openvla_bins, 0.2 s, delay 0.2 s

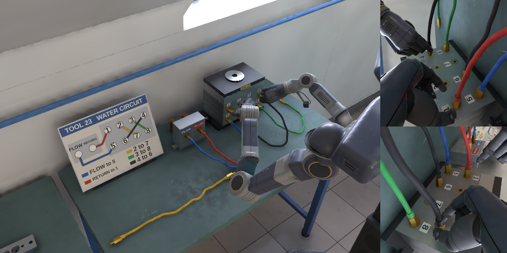R 358 -136 1808, -37 0 93, -83 46 -33, 3, tips 16 35 124, 15 61 126, 7 45 63, -10 43 56, -22 42 51. L 217 -63 1682, -53 2 85, -81 30 -51, 19, tips 15 -23 124, 15 -71 125, 6 -43 74, -10 -41 66, -21 -39 60. Base. Camera 1220, 0 -75 -67

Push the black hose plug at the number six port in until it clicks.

128 125 132 128 128 128 0 128 127 129 128 129 129 128 128 128 128 128 128 128 128 128 128 128 128 128 128 128 52 128 128 128 128 128 128 128 128 128 128 128 128 128 128 128 128 128 128
